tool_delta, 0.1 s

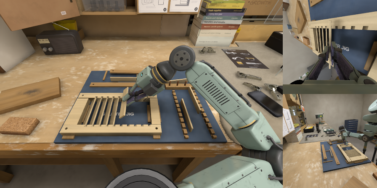R -54 340 325, -71 71 1, 71 71 0, 5. Base. Head 0 44. Camera 433, 0 69 72, 100 0 0

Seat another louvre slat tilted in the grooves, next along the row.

R488520501500499500495 B500500500 E500500
